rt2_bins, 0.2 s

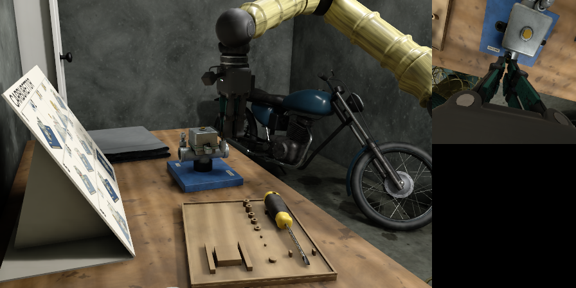R 638 -230 937, 1 0 -100, 29 -96 0, 8. Camera 746 655 1164, -8 -96 -28, -100 8 1

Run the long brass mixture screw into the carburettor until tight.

0 127 135 128 129 127 47 255
